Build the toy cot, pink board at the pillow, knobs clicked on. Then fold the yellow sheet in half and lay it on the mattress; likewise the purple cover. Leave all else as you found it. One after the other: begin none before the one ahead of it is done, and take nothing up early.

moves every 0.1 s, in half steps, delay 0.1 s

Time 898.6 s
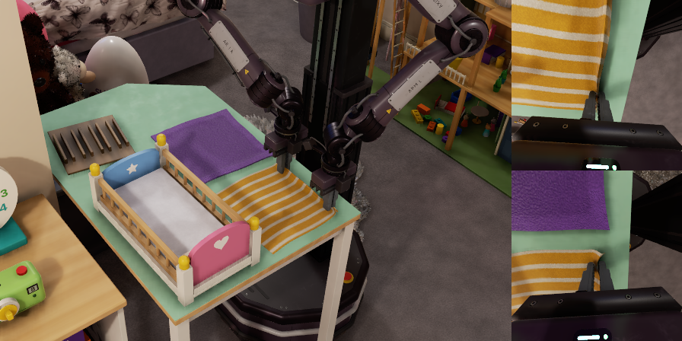C541 R528801597499600499579501562003e471700643 L556800562500600499578500562002e618683582

R498506504 L496506498
R497506501 L495506497
hold
R497506501 L496506496
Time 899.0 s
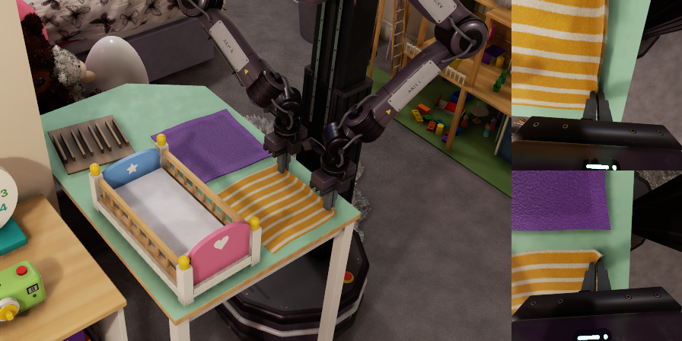C541 R528801597499600500579501562002e471700642 L556800562501600500578500562002e618684582

hold
hold
R492484498 L492486494
R486464493e480494504 L485464490
R479446488 L479446488e508488515
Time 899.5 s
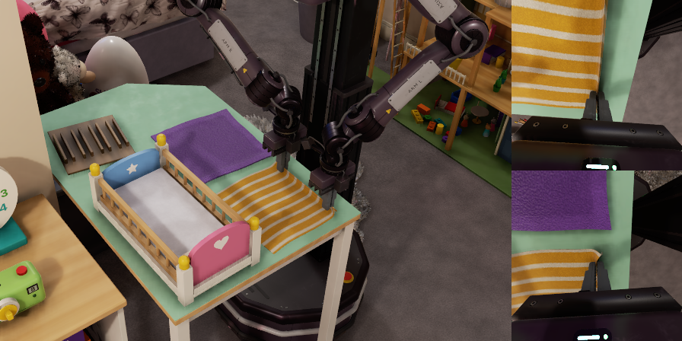C541 R527798596500600500579500562002e470700643 L555798561500600500578500562002e618683582

R472438489 L474438485
R470448489 L471446486
R467460486 L469460485
R456470476 L456468476
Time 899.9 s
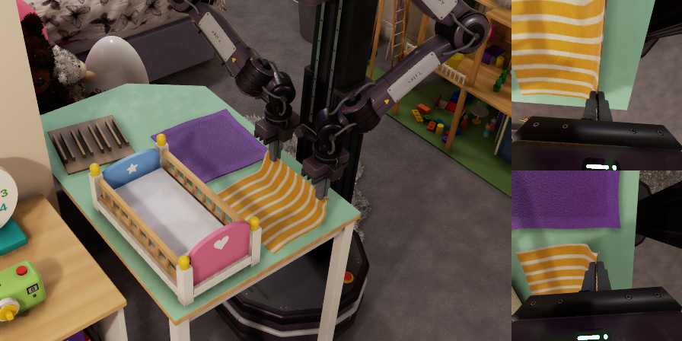C541 R521786593500600500579500562002e466699645 L549786558500600500578500562002e619682585

R443476467 L443476465
R434488463 L434488461
R432500462 L433500460
R435514464 L435512464
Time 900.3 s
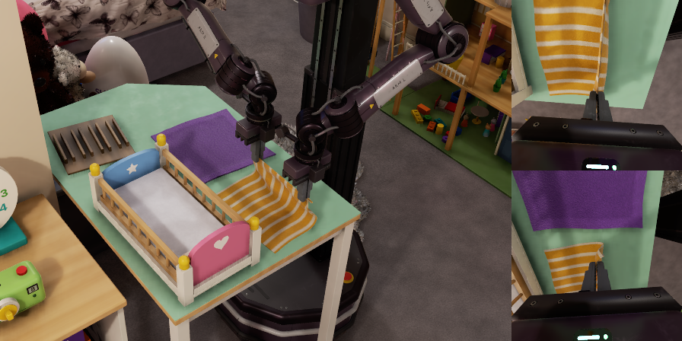C541 R510782586500600500579500562002e461696644 L538782551500600500578500562002e610690587

R443524467 L443524467
R451534473 L451534473
R460540478 L460540478
R468540484 L470540483
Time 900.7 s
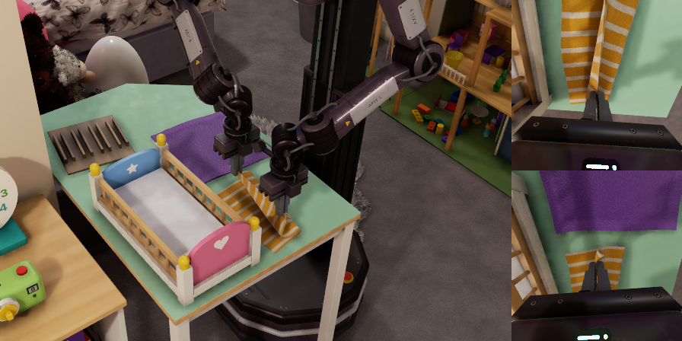C541 R496789578500600500579500562002e459693640 L524789543501600500578499562002e597699581

R476534490 L477532489
R486520497 L487518496
hold
hold
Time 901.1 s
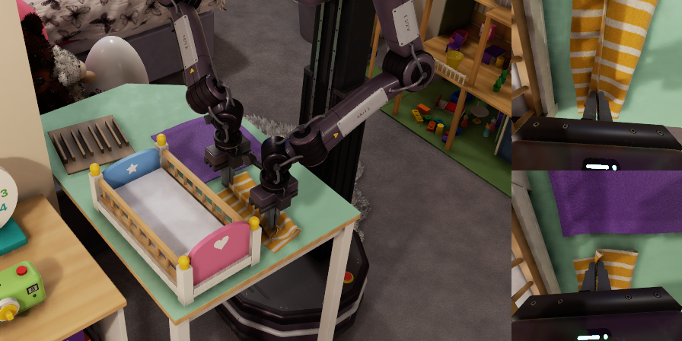C541 R491795575500600500579500562002e459693637 L519795540500600500578500562002e591701575

hold
R501498503500500500517 L502498501500500500518
hold
R499500502 L501500503
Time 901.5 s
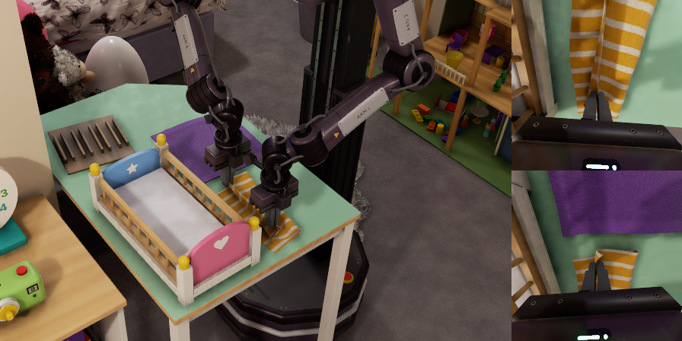C541 R492795575500600500579500562002e459693638 L519795540500600500578500562002e592701575

hold
R501498503500500500516 L501498503500500500516
R498498499 L497498501
R494498495500500500511 L491498496500500500511
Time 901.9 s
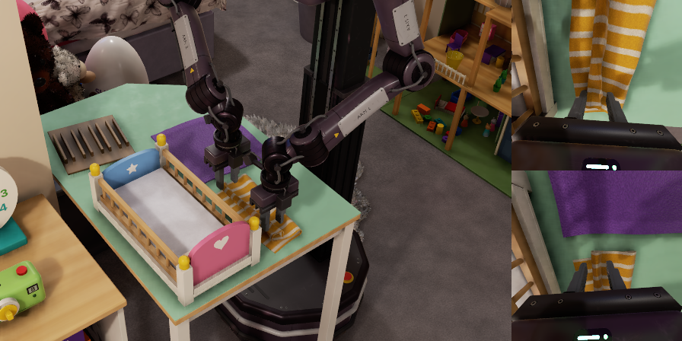C541 R491795575500600500579500562035e459693637 L519795540500600500578500562034e592701575

R488498492 L487498491
R485496490e493490488 L483496489
R483492489 L482490491
R485484490 L487484491
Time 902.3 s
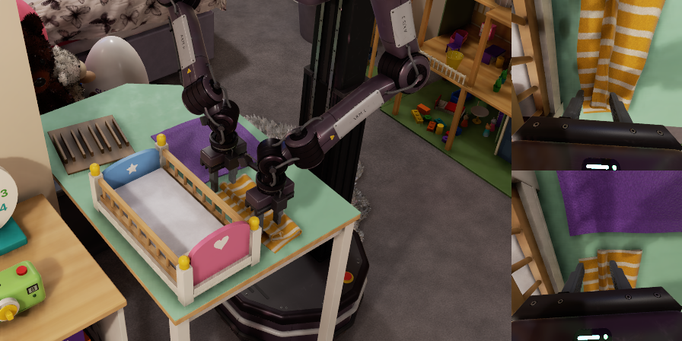C541 R488794573500600500579500562045e459692636 L516794538500600500578500562045e589703574

R495476497 L496476496
R504470504 L505470503
R524476514 L524474514
R548488524 L548488526e540484527
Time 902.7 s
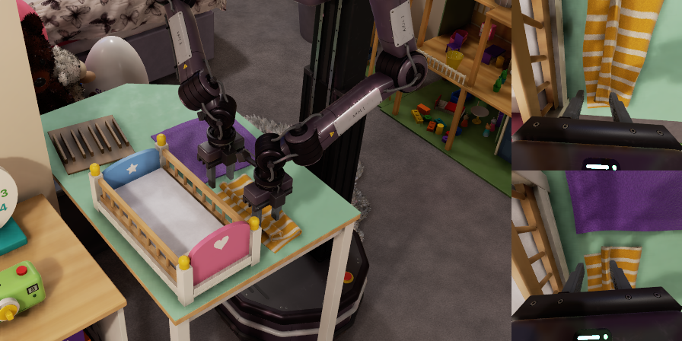C541 R488789572500600500579500562045e457690636 L516789537500600500578500562045e588703576

R567500531 L566502533e555476525
R576508535 L574508534e560470518
R567510531 L565510530e553470510
R550508525 L550508525e539476506
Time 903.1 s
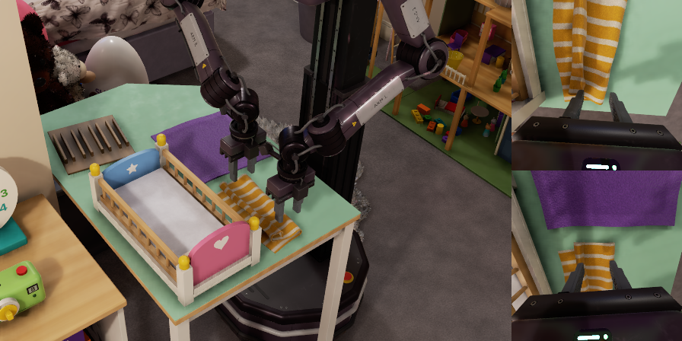C541 R503790579500600500579500562045e461694638 L531790544500600500578500562045e599698581

R528504516 L529504514e522486504
R510502507 L510500507
hold
hold
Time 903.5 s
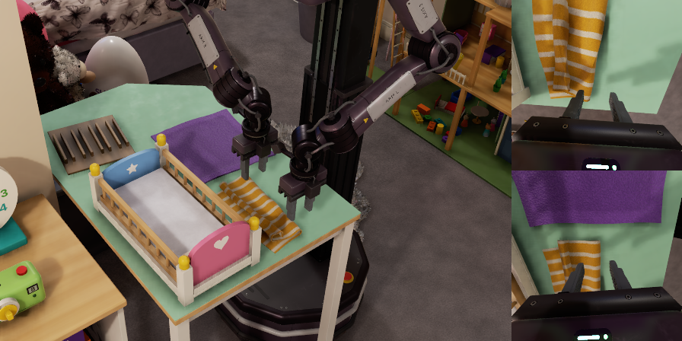C541 R508791581500600500579500562045e463695639 L536790546500600500578500562045e605694582

L497498501500500500515
L484498492
L467496481
L453494473
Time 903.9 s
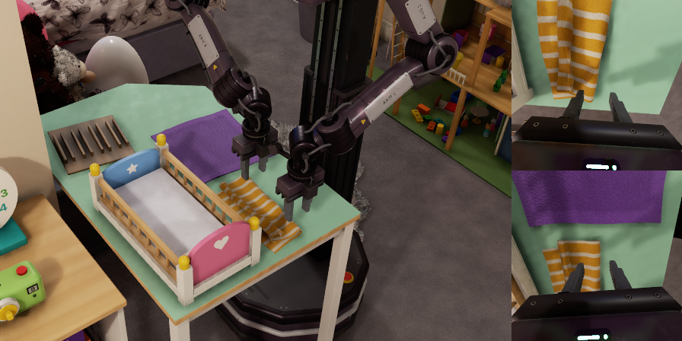C541 R508791581500600500579500562045e463695639 L533790545500600500578500562045e604695582

L447492467
L452492472
L463494480
L480496490
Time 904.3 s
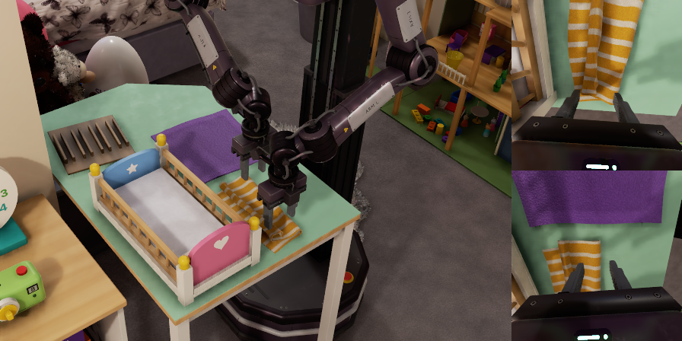C541 R508791581500600500579500562045e463695639 L523789538500600500578499562060e594700579

hold
hold
hold
L503504504497500501468
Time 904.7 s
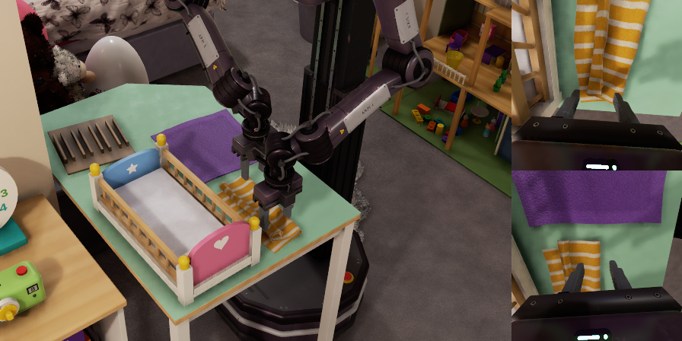C541 R508791581500600500579500562045e463695639 L521789537500600500578500562060e591702578

L504508504
L506512505
L506516505
L504520504500500500470
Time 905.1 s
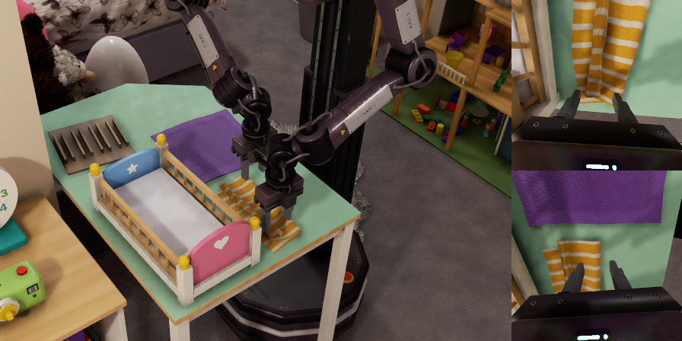C541 R508791581500600500579500562045e463695639 L522791537500600499578500562050e593701577

L502522505
L500524504
L499522502
L502518501
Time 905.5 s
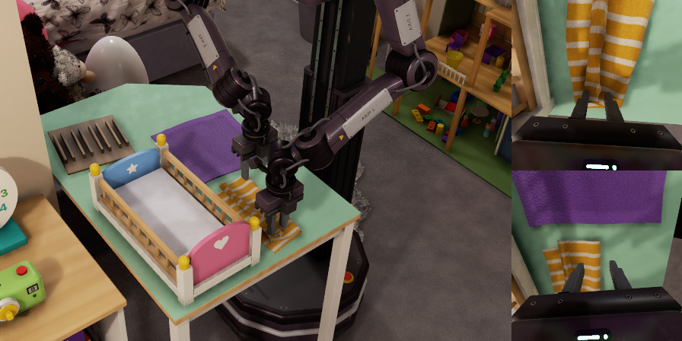C541 R508791581500600500579500562045e463695639 L522797538500600500578500562027e593701574

L501514503500500500491
L501508503
L503502504500500500491
L504498506
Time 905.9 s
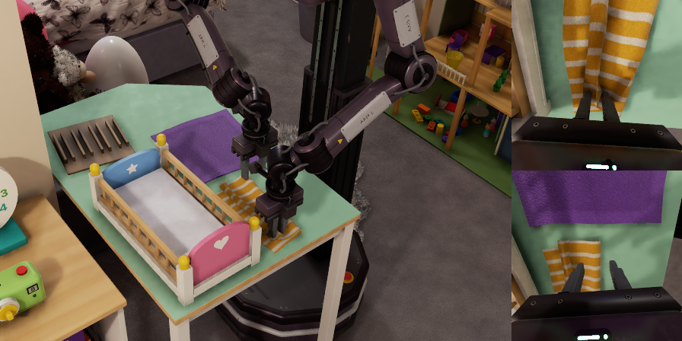C541 R508791581500600500579500562045e463695639 L523799538500600500578500562011e592701573

L504498506500500500495
L504498504
hold
hold
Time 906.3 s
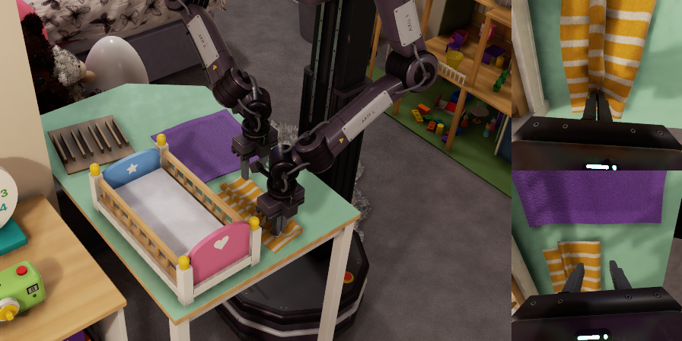C541 R508791581500600500579500562045e463695639 L523799538500600500578500562002e593701573

L501500503
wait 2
L502484505e505500513
L505468507
L506460510
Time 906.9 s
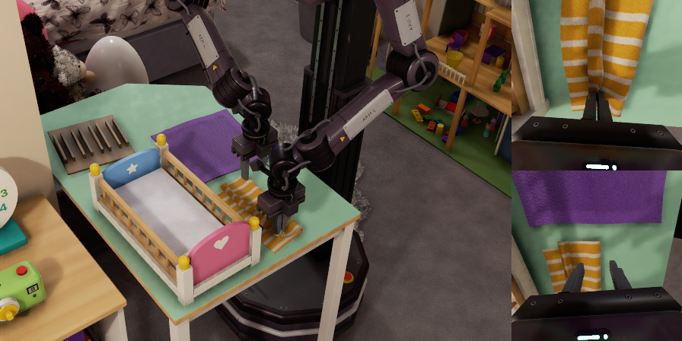C541 R508791581500600500579500562045e463696639 L524797539500600500578500562002e593701574

L506458510
L505460507
L505468507
L502482505
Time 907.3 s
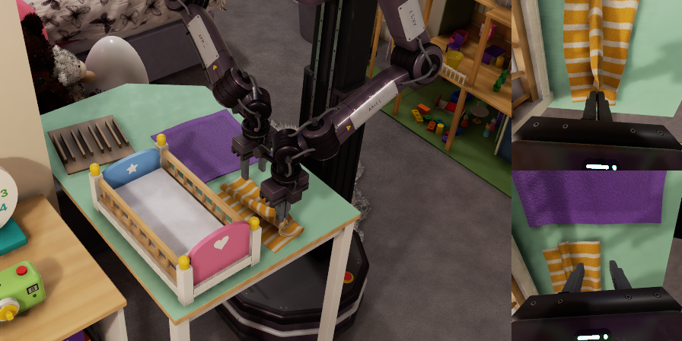C541 R508791581500600500579500562045e463696639 L525789540500600500578500562002e596700579

hold
L501498503
L501498503
L502496505
L509486513
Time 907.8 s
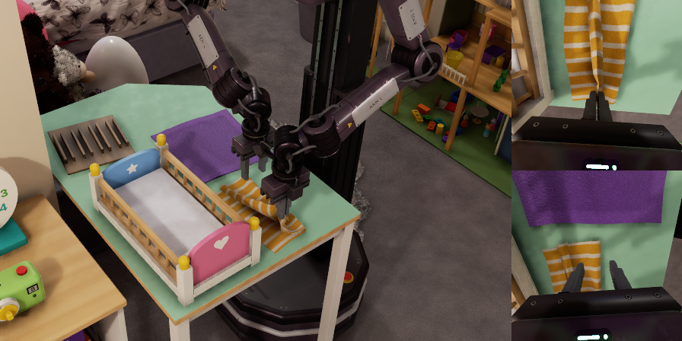C541 R508791581500600500579500562045e463696639 L525787541500600500578500562002e597699581

L519476525
L525474535
L531480537
L530492530499500502500
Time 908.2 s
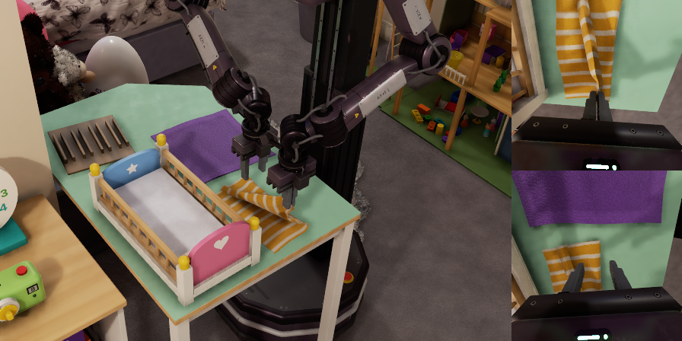C541 R508791581500600500579500562045e463696639 L530783546500600500578500562002e601697584

L522506518496500503500
L504514493495500506500
L485520468493500510500
L474524458491500513500e494506471
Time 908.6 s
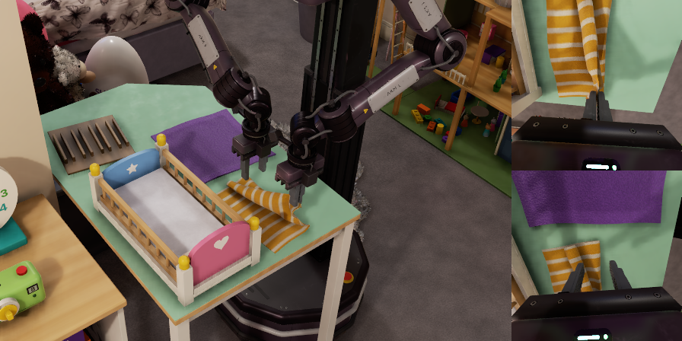C541 R508791581500600500579500562045e463696639 L533784547496600497578505562002e608692582

L476528459488500514500e494504471
L478530463488500514500
L480532463489500513500
L483528467490500511500
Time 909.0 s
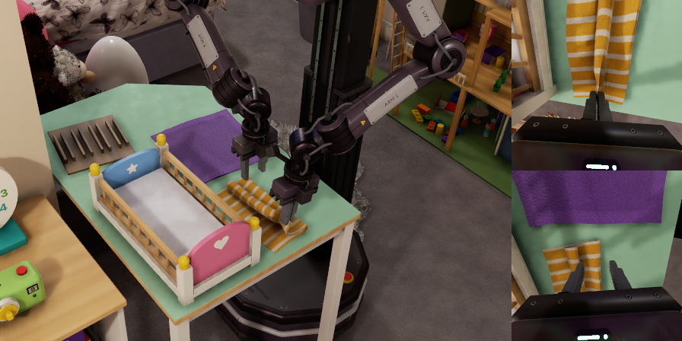C541 R508791581500600500579500562045e463696639 L528790538487599490577516561002e607693576

L486524473490500511500
L492512485
L498502499
hold
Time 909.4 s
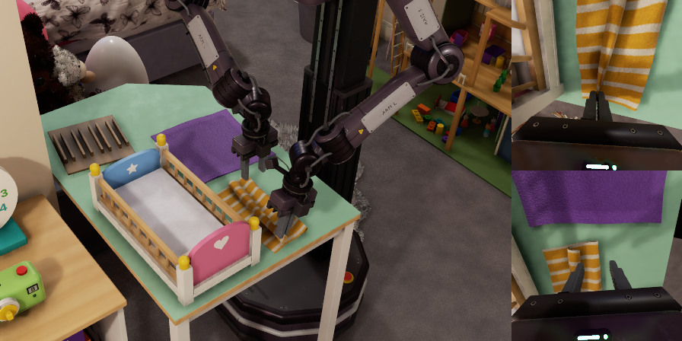C541 R508791581500600500579500562045e463696639 L525796532481597484576525560002e605694572

hold
hold
L498500499499500502509
L493502496496500503521
L489504495496500504500
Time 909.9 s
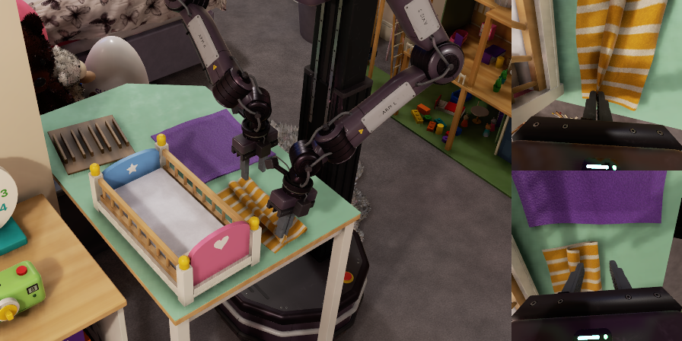C541 R508791581500600500579500562045e463696639 L524796532480597484576525560002e605694572

L487504491495500506523
L485502490494500508500
L483500489495500506500
L484500488496500504500
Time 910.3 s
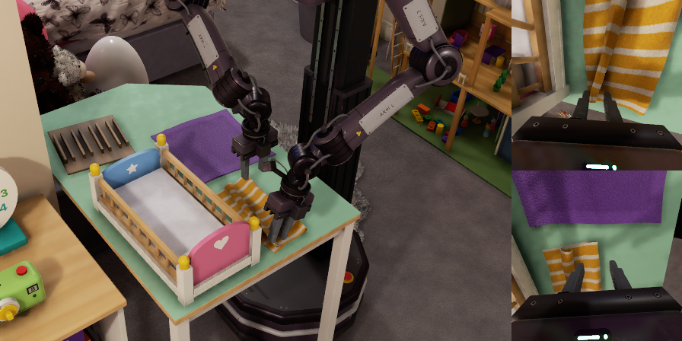C541 R508791581500600500579500562045e463696639 L521797530476595481574531559025e604695571

L482496487497500505500
L484488492
L493478496500500500509
L505468507503500495500
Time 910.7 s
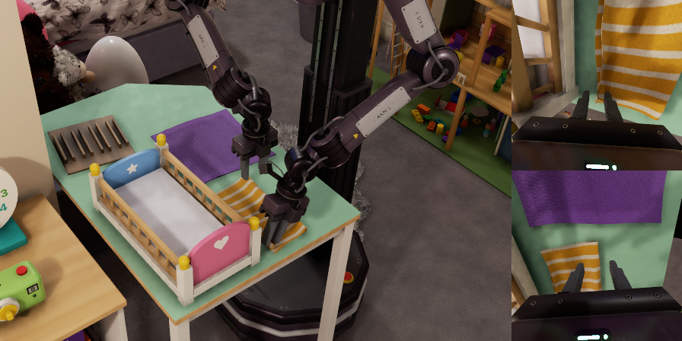C541 R508791581500600500579500562045e463696639 L518796527473594479574534558025e602696570

L518464522507500490519
L533472536512500484500
L549486551515500478500e508496529
L556498559518500478500
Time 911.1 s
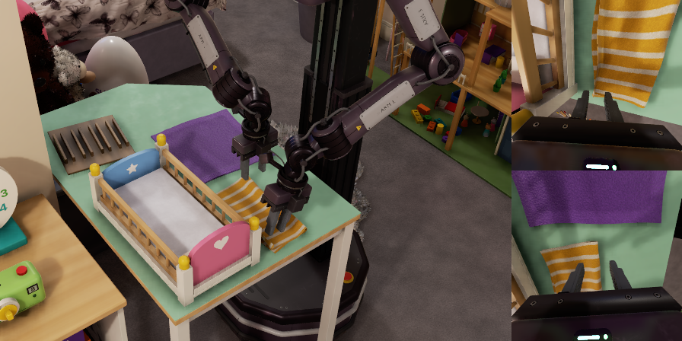C541 R508791581500600500579500562045e463696639 L522790531480597484576525560034e605694571

L559506562518500478500
L550506553514500480500
L536504540512500486500
L521502521506500492500
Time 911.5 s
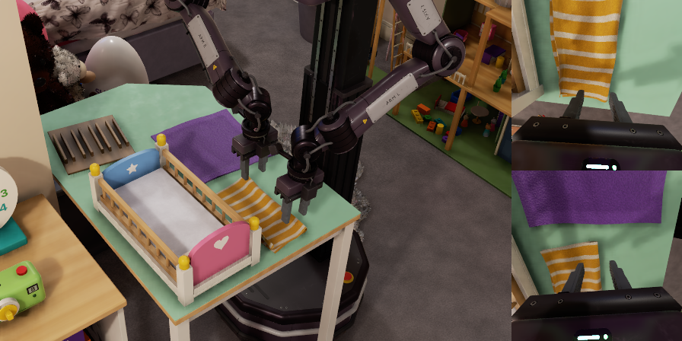C541 R508791581500600500579500562045e463696639 L533790543496600496578505562044e607693578

hold
L501500503501500498500
hold
hold
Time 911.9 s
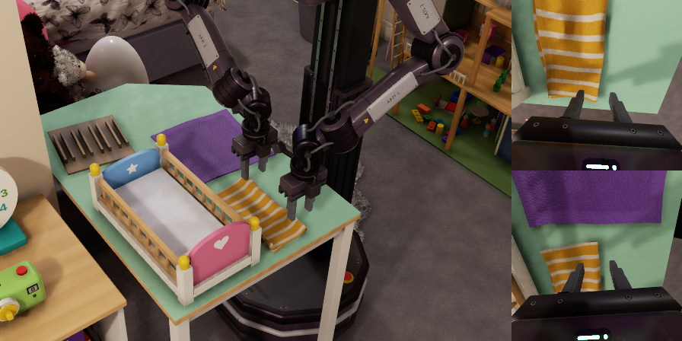C541 R508791581500600500579500562045e463696639 L536790546500600499578501562044e606693580

R499512502496500504507 L497510501497500505507
R497526501492500507500 L494522499494500508500
R497532501492500507500 L496532500494500508500
R497530501495500506500 L496538500495500506500
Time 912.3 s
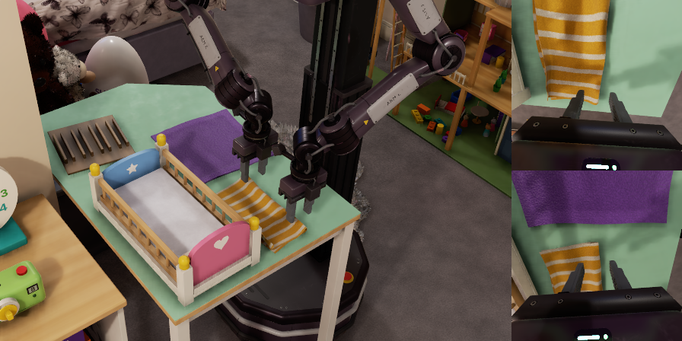C541 R508793581498600498579503562045e463696639 L536792546498600498578503562044e607693578

R499528502 L497534501496500504500
R499526502497500501492 L498524499
R498516499 L498512499
R497504501499500502483 L497504501499500502490
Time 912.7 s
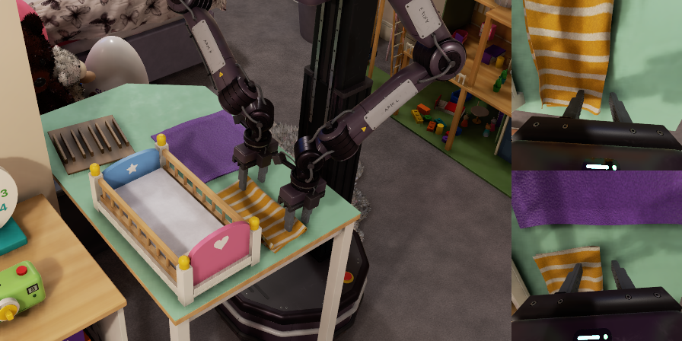C541 R507800581494600495578508562052e465696638 L535800545494600495578508562044e606694574

R493504496499500502500 L499506502
R485504490499500502490 L496506500500500500475
R483504489 L493506496
R483502489497500501490 L480504486498500504479
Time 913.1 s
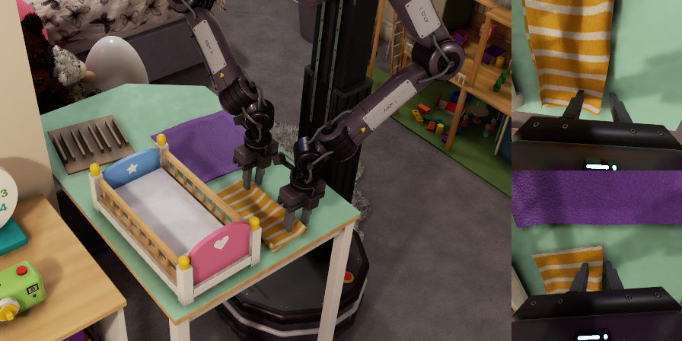C541 R507800581495600495578507562027e466696638 L535800546495600496578506562038e606694574

R483502489 L483504489
R486502493499500502491 L487502494499500502491
R487502494 L489502495
R491504496500502500495 L490504493499498502495
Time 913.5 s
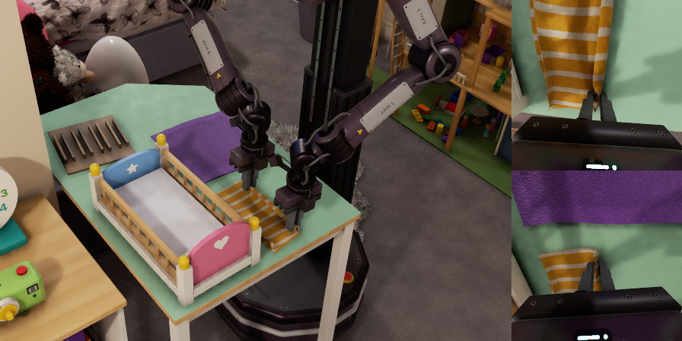C541 R505800579494600495578508562007e465695637 L532800543494600495579508561010e604695574

R489502495 L491504491500500500495
R488504496 L494504490500500500500
R490504497 L495504491
R490504497499500502500 L496504494
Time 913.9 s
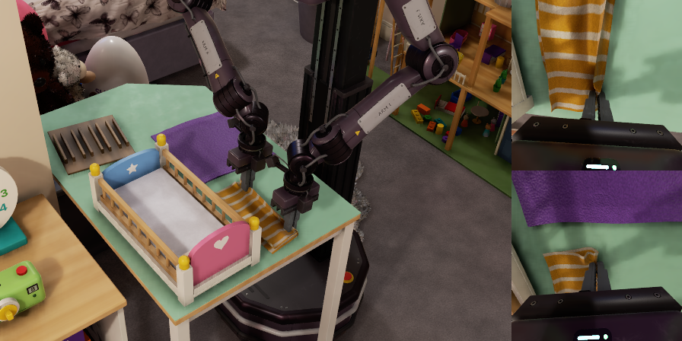C541 R504800578495600495578507562002e465695636 L531800543494600496579508561004e602696573

L496504494497498501490
hold
hold
L502504496500500500500
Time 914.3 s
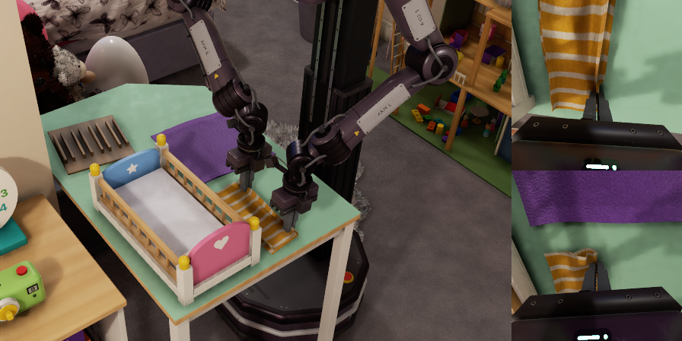C541 R503800577494600494578508562002e465695636 L530800542493600495578508562002e602696573

hold
hold
R492482498499500502500 L498484495497500501500
R488460496498500504500 L495460491496500503500e514492512
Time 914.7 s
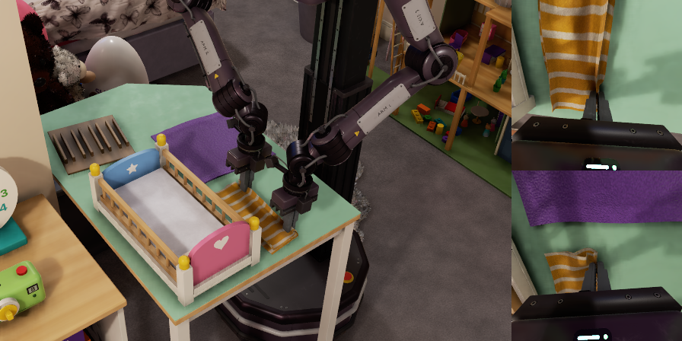C541 R503800577494600494578508562002e465695636 L530800542493600495578508562002e602696573

R489440495497500505500 L493438492496500503500
R490426497496500507500e476490508 L491424496496500504500
R486418502494500508500e475490510 L489418499495500506500
R483416503494500508500e480492514 L485416504494498508500
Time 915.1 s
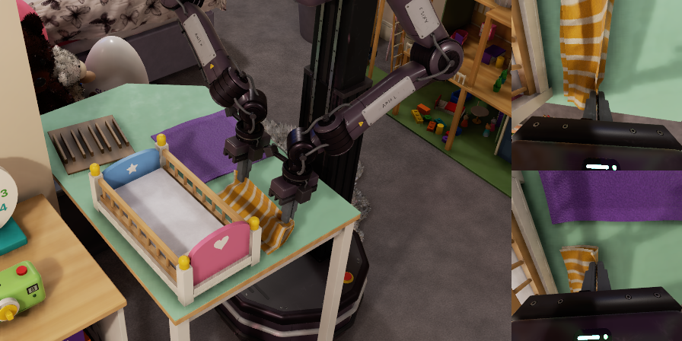C541 R501788576491599492578512562002e460694639 L528788540490599493578512561002e606694576

R475414510493500510500 L476414508491498509500
R468418515492500512500 L471416513490500511500
R472440515493500510500 L475438514491500509500
R480462513496498509500 L483460512494498508500
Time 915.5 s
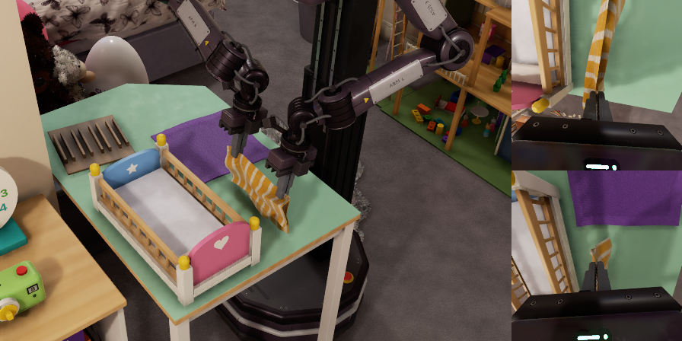C541 R496770577484598486577521561002e455693644 L523769541483598487577521561002e612689579

R483472512496500507500 L487472509495500506500
R486472511497500505500 L486472511496500504500
R491472509496498504500e513514520 L486472511496500504500
R490470506494498504500e554544562 L486472511495500506500
